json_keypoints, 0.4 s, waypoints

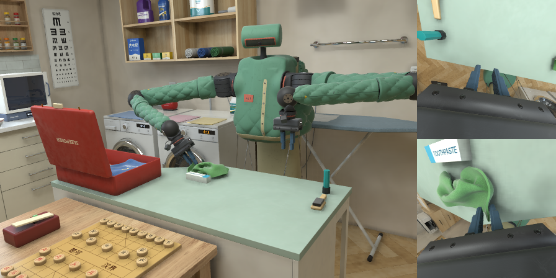R 537 -150 835, -10 57 -82, 15 -80 -58, 16. L 494 328 965, 1 1 -100, 0 -100 -1, 27. Base. Camera 1869 916 1375, -79 -57 -24, -58 82 -5
{"right": {"points": [549.1, -217.6, 933.1, 534.0, -135.2, 845.3, 539.3, -164.2, 824.6]}, "left": {"points": [492.8, 326.9, 1084.6, 493.8, 304.2, 964.4, 493.8, 351.4, 964.7]}, "base": [0.0, 0.0, 0.000]}

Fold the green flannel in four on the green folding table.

{"right": {"points": [548.3, -217.6, 933.1, 534.7, -139.5, 842.2, 538.5, -159.8, 827.7]}, "left": {"points": [492.7, 327.0, 1084.6, 493.7, 304.2, 964.5, 493.7, 351.4, 964.8]}}
